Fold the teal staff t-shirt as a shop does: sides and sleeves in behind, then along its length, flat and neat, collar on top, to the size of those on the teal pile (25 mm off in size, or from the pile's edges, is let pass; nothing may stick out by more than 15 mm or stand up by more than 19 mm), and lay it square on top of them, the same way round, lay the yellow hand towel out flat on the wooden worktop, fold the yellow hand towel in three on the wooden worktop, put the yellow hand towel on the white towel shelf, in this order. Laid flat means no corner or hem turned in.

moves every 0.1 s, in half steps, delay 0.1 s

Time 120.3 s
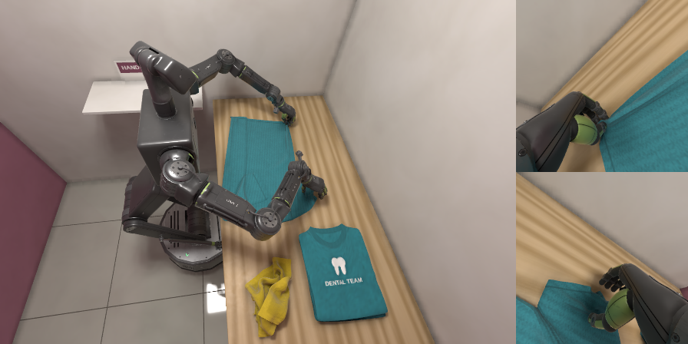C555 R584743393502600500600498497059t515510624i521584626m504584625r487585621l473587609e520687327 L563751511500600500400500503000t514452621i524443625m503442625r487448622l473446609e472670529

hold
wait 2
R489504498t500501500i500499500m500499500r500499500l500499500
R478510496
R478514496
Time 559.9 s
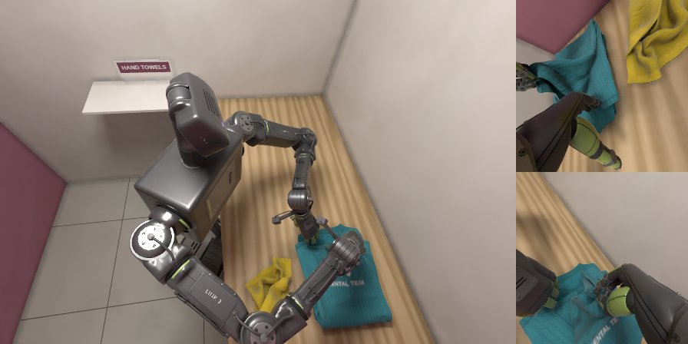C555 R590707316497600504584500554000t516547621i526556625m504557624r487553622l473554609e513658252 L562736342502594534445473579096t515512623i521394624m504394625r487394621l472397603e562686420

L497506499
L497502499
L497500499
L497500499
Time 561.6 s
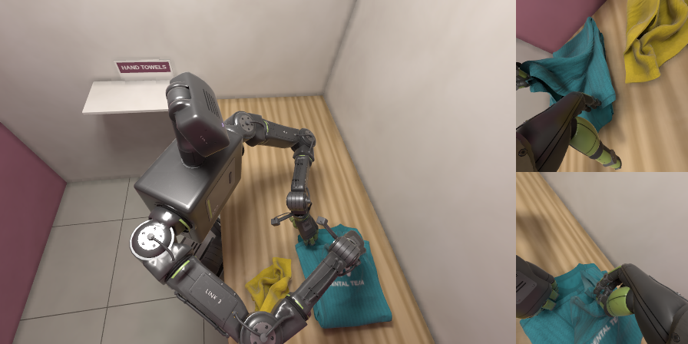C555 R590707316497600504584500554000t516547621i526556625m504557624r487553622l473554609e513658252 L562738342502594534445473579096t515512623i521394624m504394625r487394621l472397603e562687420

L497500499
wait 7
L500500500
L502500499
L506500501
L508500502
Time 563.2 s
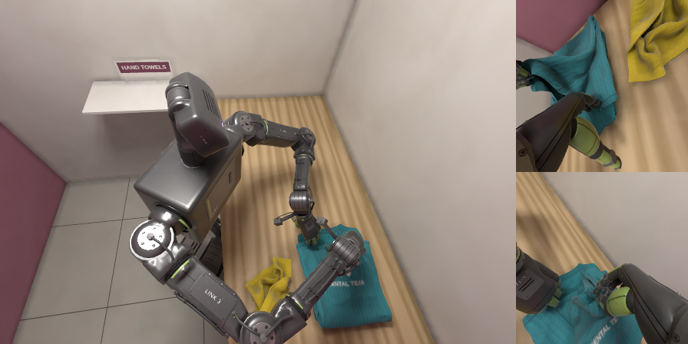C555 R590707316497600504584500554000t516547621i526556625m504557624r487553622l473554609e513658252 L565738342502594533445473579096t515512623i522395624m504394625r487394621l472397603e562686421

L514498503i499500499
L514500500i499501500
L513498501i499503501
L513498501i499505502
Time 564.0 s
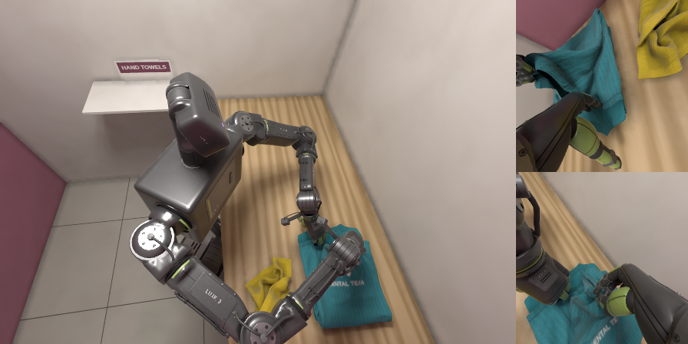C555 R590707316497600504584500554000t516547621i526556625m504557624r487553622l473554609e513658252 L572738343502594534445473579096t515512623i520403626m504394625r487394621l472397603e562684422

L510500500i500493499
L510500500i501490498
L510500500
L509500499i501496499
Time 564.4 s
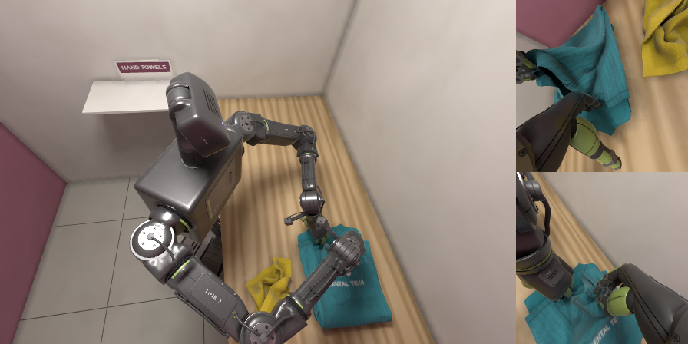C555 R590707316497600504584500554000t516547621i526556625m504557624r487553622l473554609e513658252 L574739343502594534445473579096t515512623i521396625m504394625r487394621l472397603e562684423

L506500498
hold
hold
Li500499499
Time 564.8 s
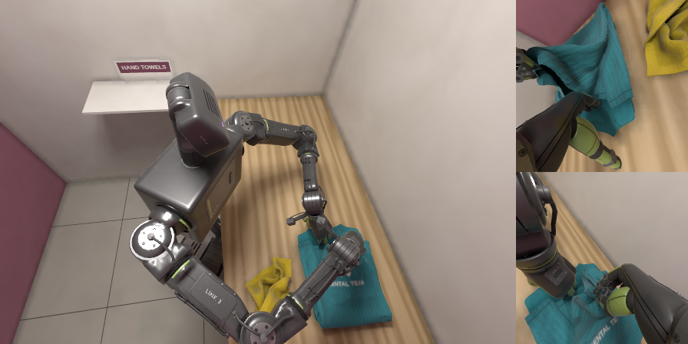C555 R590707316497600504584500554000t516547621i526556625m504557624r487553622l473554609e513658252 L576739343502594534445473579096t515512623i521394624m504394625r487394621l472397603e562684423

hold
hold
Li500497499
hold
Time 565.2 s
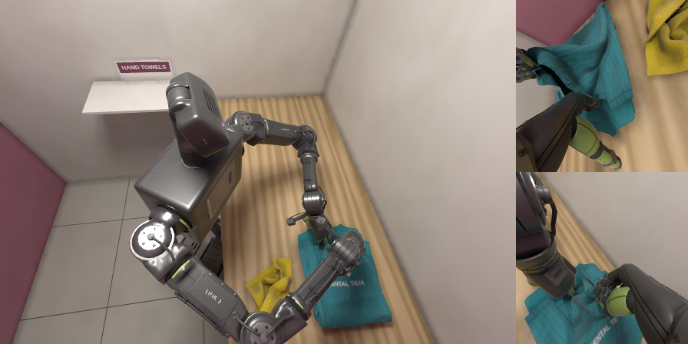C555 R590707316497600504584500554000t516547621i526556625m504557624r487553622l473554609e513658252 L576739343502594534445473579096t515512623i521397625m504394625r487394621l472397603e562684423

Li500496498
Li500497499
L497496499
L496490501i500497499
L491482501
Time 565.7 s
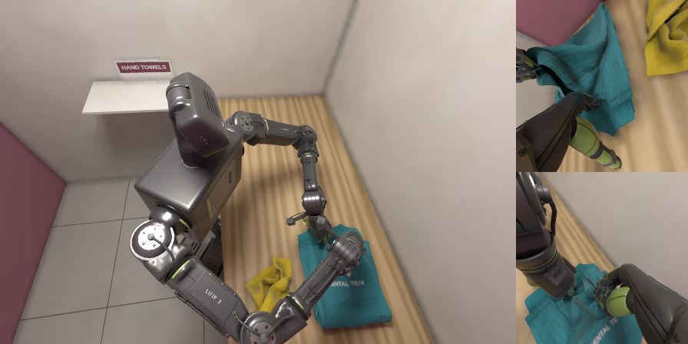C555 R590707316497600504584500554000t516547621i526556625m504557624r487553622l473554609e513658252 L575738343502594534445473579096t515512623i521392624m504394625r487394621l472397603e562684423

L487474502i500501500
L483472500503500501500i500502501
L472476495
L462484487
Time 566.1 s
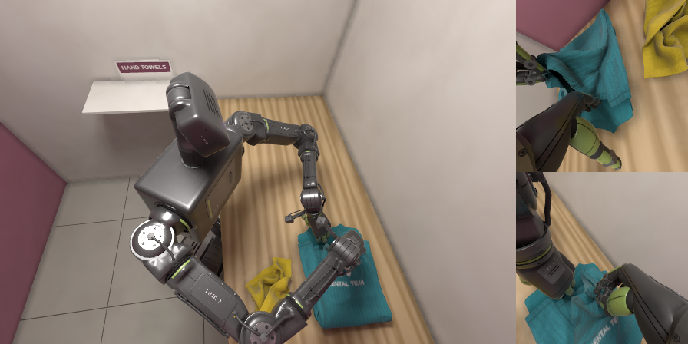C555 R590707316497600504584500554000t516547621i526556625m504557624r487553622l473554609e513658252 L571733342502594535445472579096t515512623i521394624m504394625r487394621l472397603e563683422

L456492482
L454496478
L460502481
L473506485
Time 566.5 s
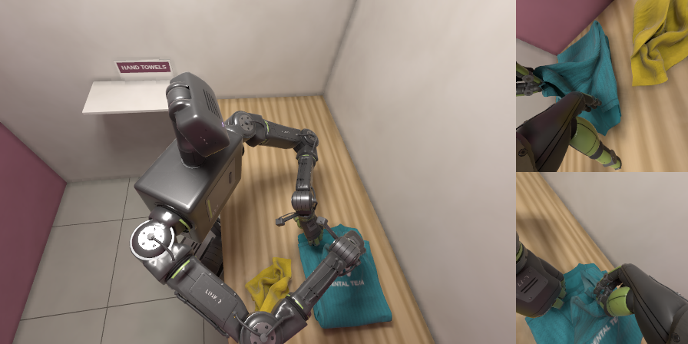C555 R590707316497600504584500554000t516547621i526556625m504557624r487553622l473554609e513658252 L563733339502594535445472579096t515512623i521394624m504394625r487394621l472397603e563686416

L483512490
L488514493
L493508497
hold
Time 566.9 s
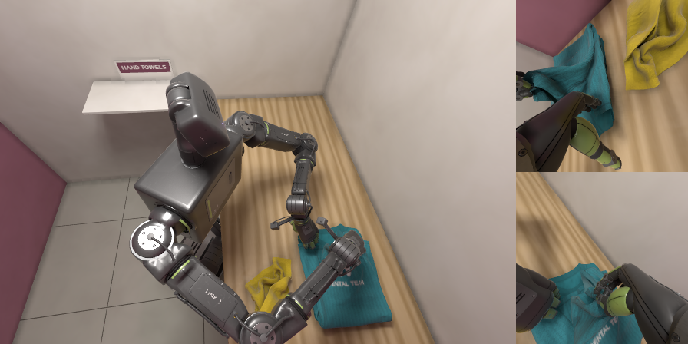C555 R590707316497600504584500554000t516547621i526556625m504557624r487553622l473554609e513658252 L560735337502594535445472579096t515512623i521394624m504394625r487394621l472397603e563688414

hold
hold
hold
hold
L498498501
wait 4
L499500498
L499502498
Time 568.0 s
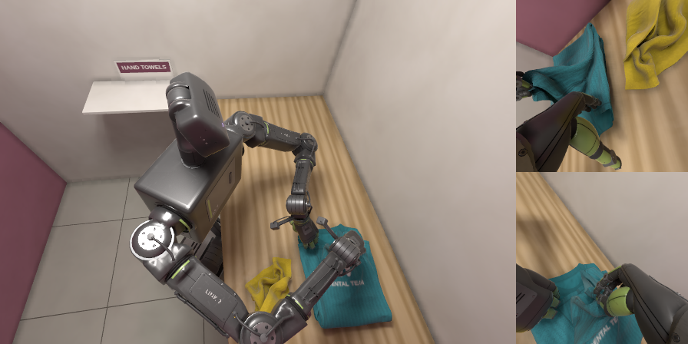C555 R590707316497600504584500554000t516547621i526556625m504557624r487553622l473554609e513658252 L561735337502594535445472579096t515512623i521394624m504394625r487394621l472397603e563688415

hold
L497500499
L497500499
L497502499
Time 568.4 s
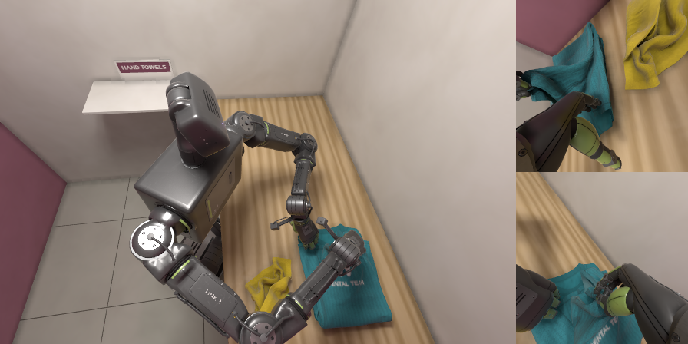C555 R590707316497600504584500554000t516547621i526556625m504557624r487553622l473554609e513658252 L561736337502594535445472579096t515512623i521394624m504394625r487394621l472397603e563688415

hold
L498500501
L498500501
L500500500
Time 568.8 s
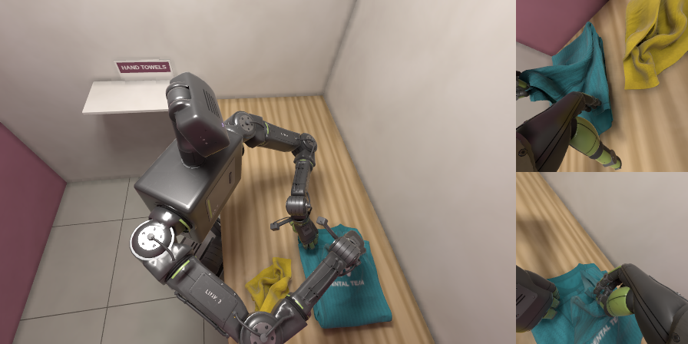C555 R590707316497600504584500554000t516547621i526556625m504557624r487553622l473554609e513658252 L561737337502594535445472579096t515512623i521394624m504394625r487394621l472397603e563688415

L503500501
L507502500
L507502500
L507500500
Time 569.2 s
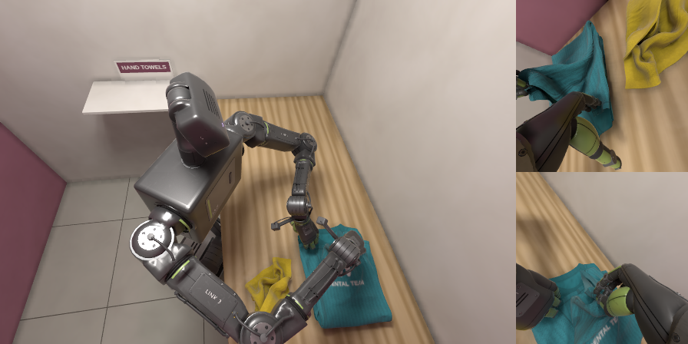C555 R590707316497600504584500554000t516547621i526556625m504557624r487553622l473554609e513658252 L562738337502594535445472579096t515512623i521394624m504394625r487394621l472397603e562688415

L507500500
L508500502
L508500502500500500500
L507500500m499500500
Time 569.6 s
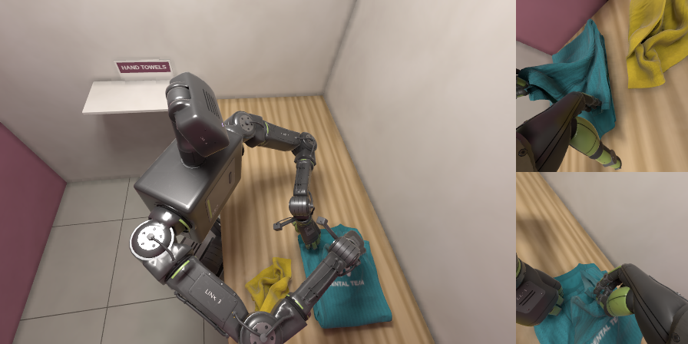C555 R590707316497600504584500554000t516547621i526556625m504557624r487553622l473554609e513658252 L564738338502594535445472579096t515512623i521395624m504394625r487394621l472397603e563688416

L507500500500500500500
L508500502
L507500503
L507500503
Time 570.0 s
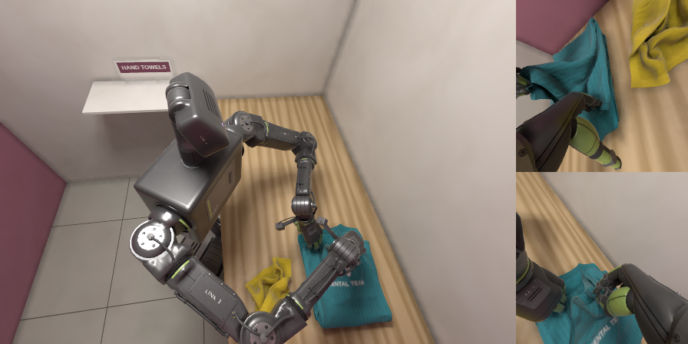C555 R590707316497600504584500554000t516547621i526556625m504557624r487553622l473554609e513658252 L566738338502594534446472579096t515512623i521395624m504394625r487394621l472397603e563687417

L508500502i500499499
L508500502
L508500502i500498499m500500501
L506500501
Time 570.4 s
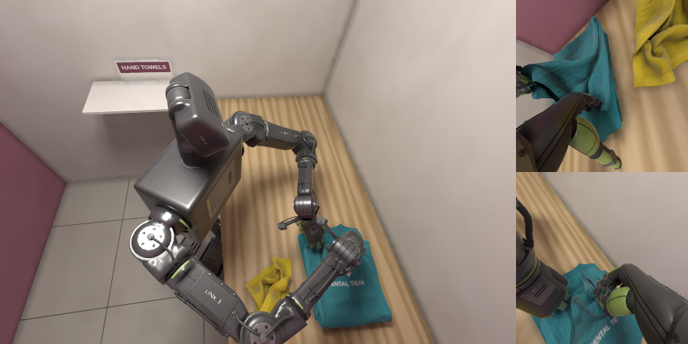C555 R590707316497600504584500554000t516547621i526556625m504557624r487553622l473554609e513658252 L568738338502594534446472579096t515512623i521395624m504394625r487394621l472397603e563687417

hold
Li499499500
Lm500499500
Li499499499
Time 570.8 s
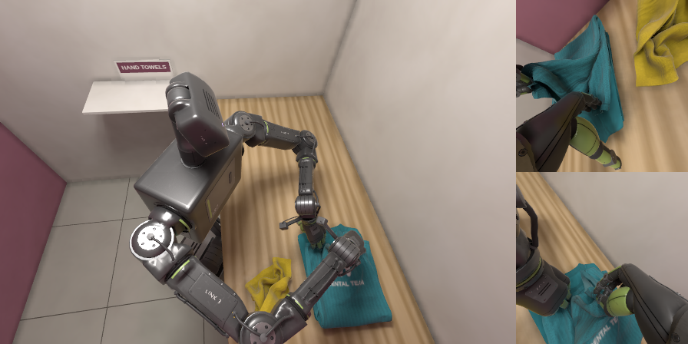C555 R590707316497600504584500554000t516547621i526556625m504557624r487553622l473554609e513658252 L569738338502594534446472579096t515512623i521394624m504394626r487394621l472397603e563686417

Li500500499
Lm499499499
Li500502500
Li500504501
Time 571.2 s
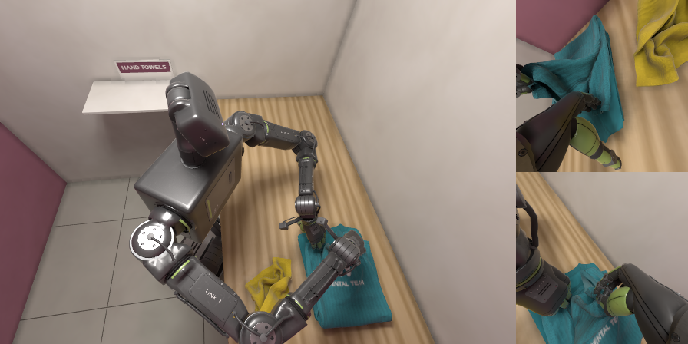C555 R590707316497600504584500554000t516547621i526556625m504557624r487553622l473554609e513658252 L569738338502594534445472579096t515512623i521393623m504394625r487394621l472397603e563686417

Li500506502
Li500509503
Li500510503
Li500509503
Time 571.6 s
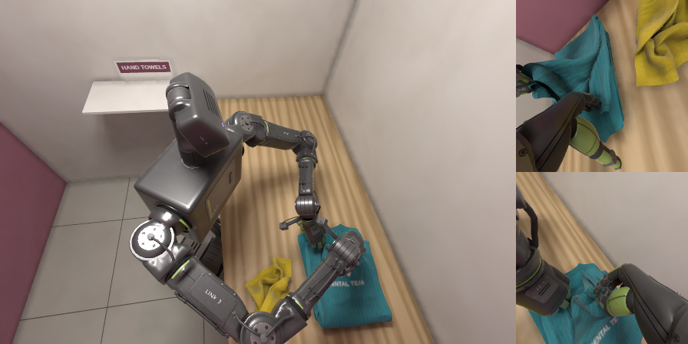C555 R590707316497600504584500554000t516547621i526556625m504557624r487553622l473554609e513658252 L569738338502594534445472579096t515512623i520398625m504394625r487394621l472397603e563687417

Li500508502m500499500
Li500507502
hold
hold
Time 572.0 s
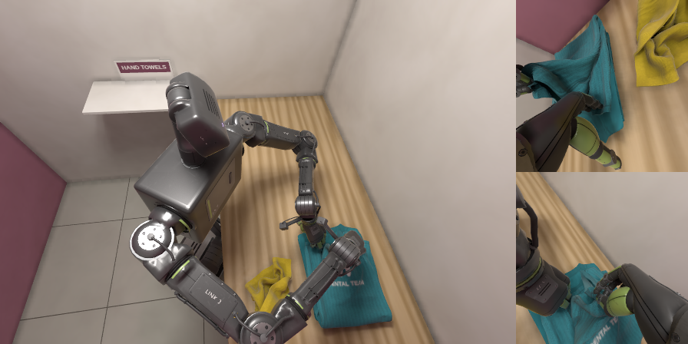C555 R590707316497600504584500554000t516547621i526556625m504557624r487553622l473554609e513658252 L569738338502594534445473579096t515512623i520404627m504394625r487394621l472397603e563687417

Li501503500
Li501502500
Li501501500
Li501501500
Li501501500
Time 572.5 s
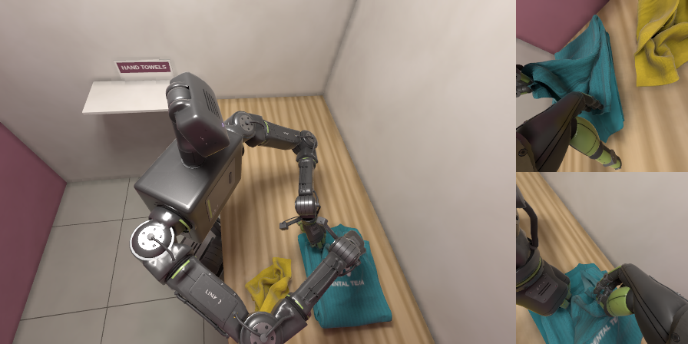C555 R590707316497600504584500554000t516547621i526556625m504557624r487553622l473554609e513658252 L569738338502594534445472579096t515512623i521404626m504393626r487394621l472397603e563687417

Li501501500
Li501501500
hold
hold
hold
Lm500499501
Li501502501
hold
Li500503501
hold
Li500502500m500500499
Li501501500
hold
Li501500500
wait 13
Li500501500
hold
hold
hold
Lm500500501
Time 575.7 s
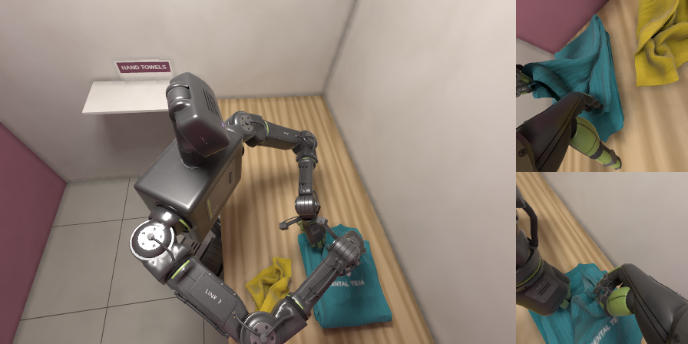C555 R590707316497600504584500554000t516547621i526556625m504557624r487553622l473554609e513658252 L569738338502594534445472579096t515512623i520404626m504393626r487394621l472397603e563687417

hold
Li501502501
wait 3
Li501501500m500500499
Li501500500
hold
Li500499500
hold
Li500499499
Li501498499
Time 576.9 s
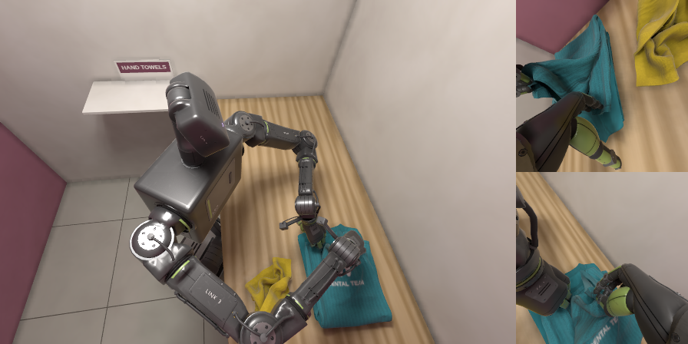C555 R590707316497600504584500554000t516547621i526556625m504557624r487553622l473554609e513658252 L569738338502594534445472579096t515512623i520404627m504394625r487394621l472397603e563687417

hold
Li501498500
hold
Li501499500
Lm500500501
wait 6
Li500499500
Li501500500m499501500
Li501500500
L498494501i501500500
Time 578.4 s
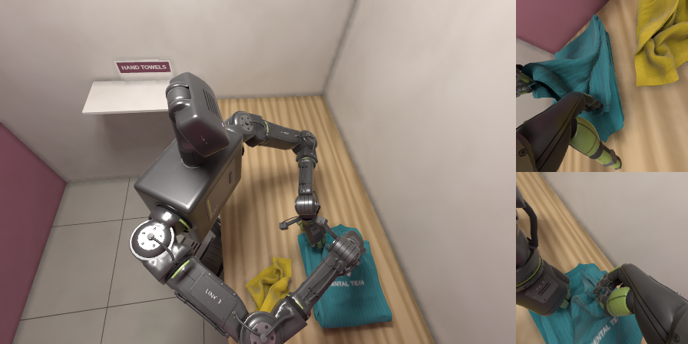C555 R590707316497600504584500554000t516547621i526556625m504557624r487553622l473554609e513658252 L569738338502594534445472579096t515512623i521403626m504394626r487394621l472397603e563687417

L498482504501502502500i500499500
L500472510500506500500i499500500m500500499
L502466521499508498500i500496499
L509462535497512499500i500493498m501499500
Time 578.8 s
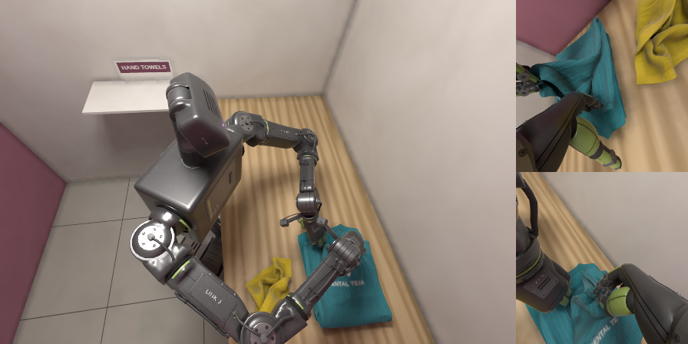C555 R590707316497600504584500554000t516547621i526556625m504557624r487553622l473554609e513658252 L569733341503594534448473581096t515512623i521402626m503394625r487394621l472397603e563684420

L522464553493516500500i500492498
L532470565491518501500i500495499
L540478565491520501500
L548482559493520500500
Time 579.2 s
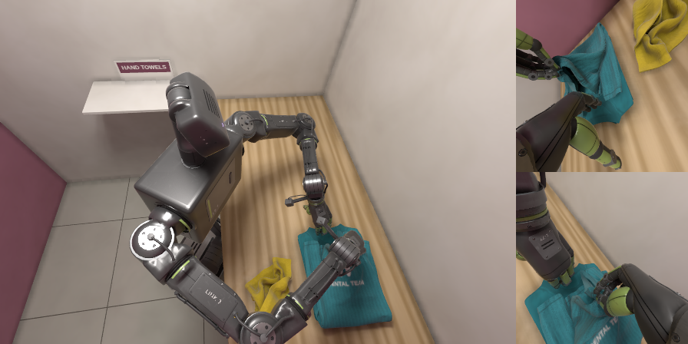C555 R590707317497600504584500554000t516547621i526556625m504557624r487553622l473554609e513658252 L576727353507596527460478589096t515512623i521394624m504393625r487394621l472397603e559675438

L555486552494518499500
L560488546496516501500
L565488543494516502500
L568490539494516502500
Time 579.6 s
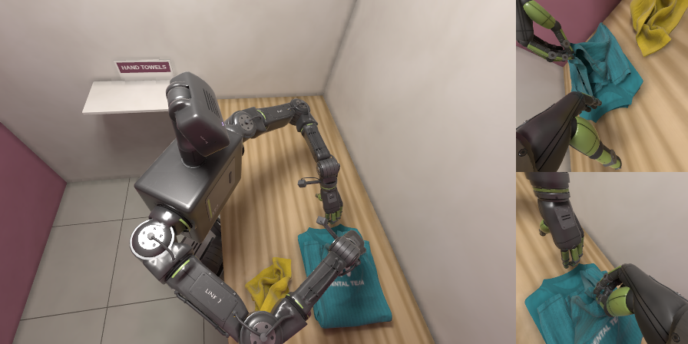C555 R590707316497600504584500554000t516547621i526556625m504557624r487553622l473554609e513658252 L590725364509597522472482594096t515512623i521394624m504393625r487394621l472397603e554669447

L571492534496516501500
L572494524494516499500
L572498509494514499500
L573500494497512499500
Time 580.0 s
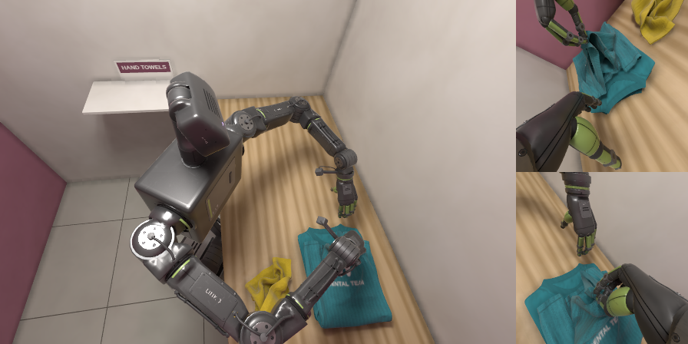C555 R590707317497600504584500554000t516547621i526556625m504557624r487553622l473554609e513658252 L607724369511598516483486598096t515512623i521395624m504393625r487394621l472397603e555669446

L575502478499510498500e537512444
L574504466499508498500e540508434
L566506458496508498500e538512428
L552510452497506499500
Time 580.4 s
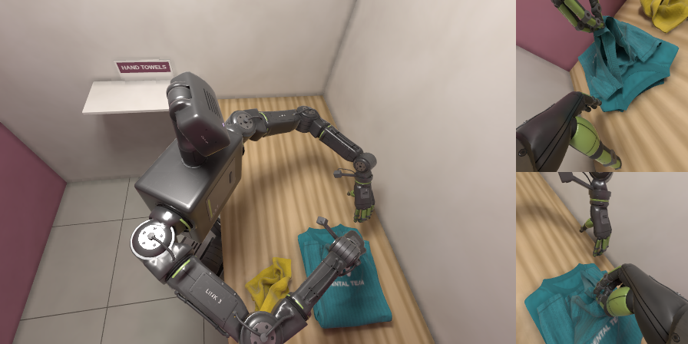C555 R590707316497600504584500554000t516547621i526556625m504557624r487553622l473554609e513658251 L623725362512598513490488599096t515512623i521395624m504393625r487394621l472397603e563671432

L539514447499504498500
L526518446
L517520447
L509520453
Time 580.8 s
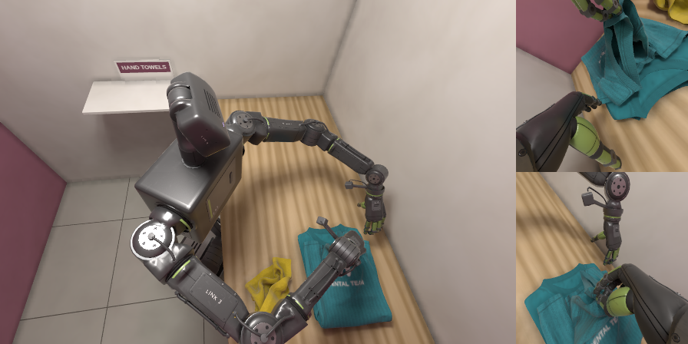C555 R590707316497600504584500554000t516547621i526556625m504557624r487553622l473554609e513658251 L630730351513598512492489599096t515512623i521395624m504393625r487394621l472397603e568674418

L504516463
L502510474
hold
hold
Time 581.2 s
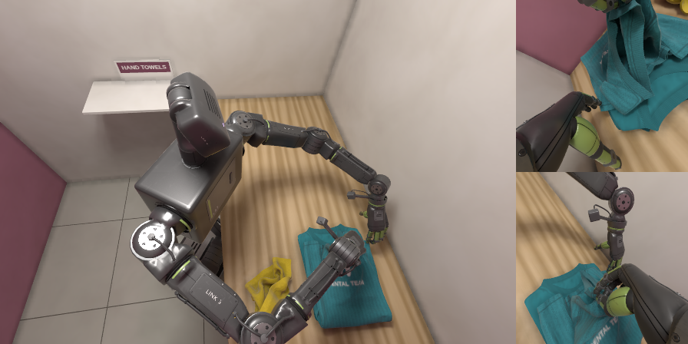C555 R590707316497600504584500554000t516547621i526556625m504557624r487553622l473554609e513658252 L631733345513598512491489599096t515512623i521395624m504393625r487394621l472397603e569675412

hold
hold
hold
L493506497
L491514494
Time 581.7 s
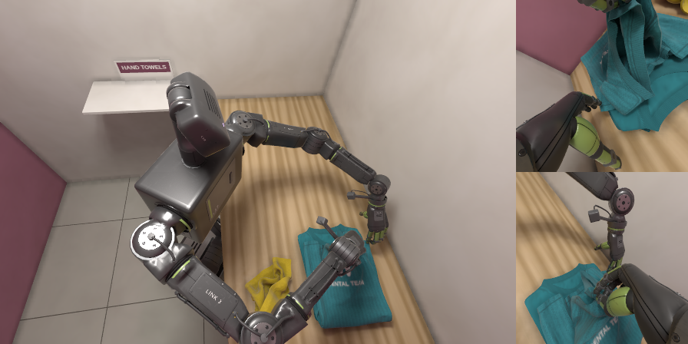C555 R590707316497600504584500554000t516547621i526556625m504557624r487553622l473554609e513658252 L631733345513598512491489599096t515512623i521395624m504393625r487394621l472397603e569676412

L490516492
L493512493497500499500
L495506496
hold
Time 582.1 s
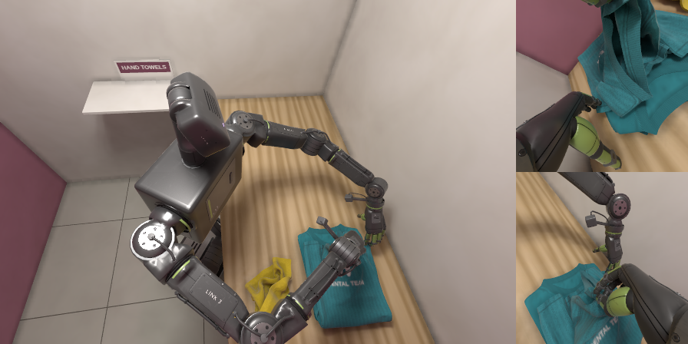C555 R590707316497600504584500554000t516547621i526556625m504557624r487553622l473554609e513658252 L630737344513599511491490599096t515512623i521395624m504393625r487394621l472397603e568677412

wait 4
L496498498
L496500498
hold
L497500499
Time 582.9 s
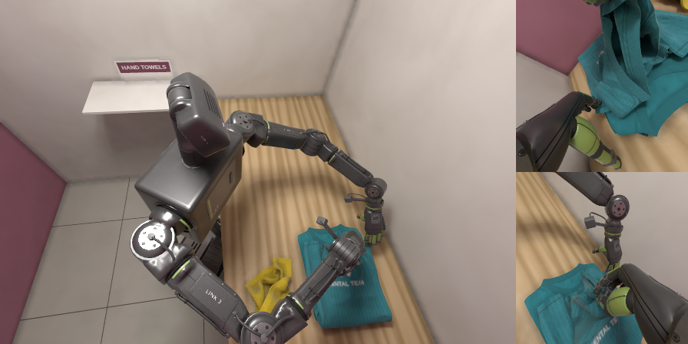C555 R590707316497600504584500554000t516547621i526556625m504557624r487553622l473554609e513658252 L630737344513599511491490599096t515512623i521395624m504393625r487394621l472397603e568678412

L497500499
L496500501
L496500501
L497500499
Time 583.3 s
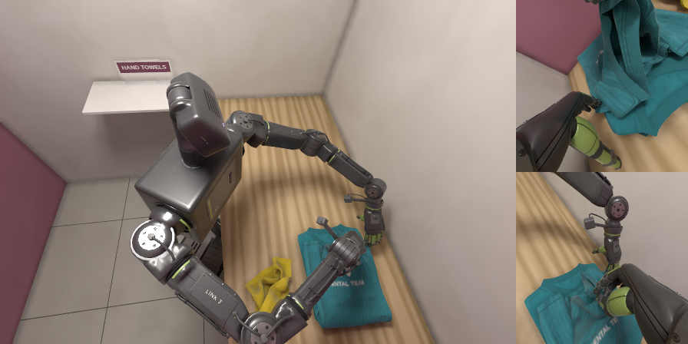C555 R590707316497600504584500554000t516547621i526556625m504557624r487553622l473554609e513658252 L630738344513599511491490599096t515512623i521395624m504393625r487394621l472397603e568678412

L497500499
L496500498
L497500499
L497500499
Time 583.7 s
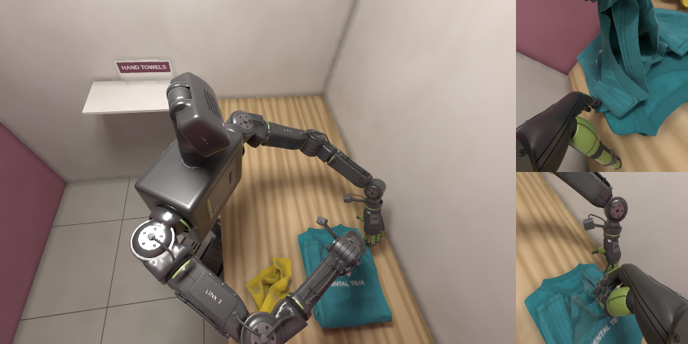C555 R590707316497600504584500554000t516547621i526556625m504557624r487553622l473554609e513658252 L630739344513599511491490599096t515512623i521395624m504393625r487394621l472397603e568678411

L493500497
L489500498
L487500499
L488498501
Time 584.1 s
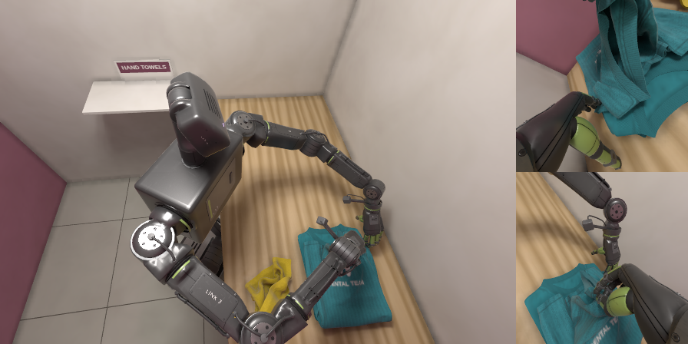C555 R590707316497600504584500554000t516547621i526556625m504557624r487553622l473554609e513658252 L629739344513599511491490599096t515512623i521394624m504393625r487394621l472397603e568679412

L489500498
L489500498
L487500499
L488500501
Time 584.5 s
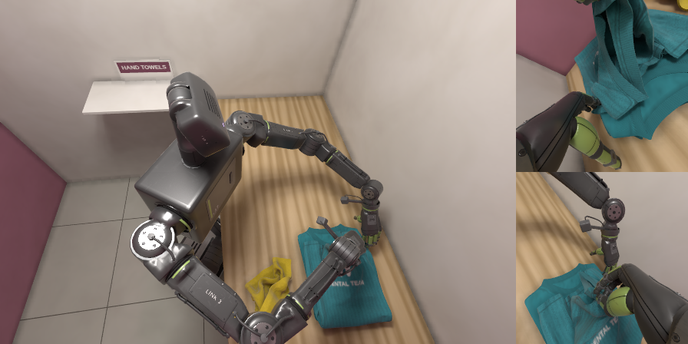C555 R590707316497600504584500554000t516547621i526556625m504557624r487553622l473554609e513658252 L627740343513599511491490599096t515512623i521394624m504393625r487394621l472397603e567679414

L488500501
L487498499
L489498498
L489500498m500501500
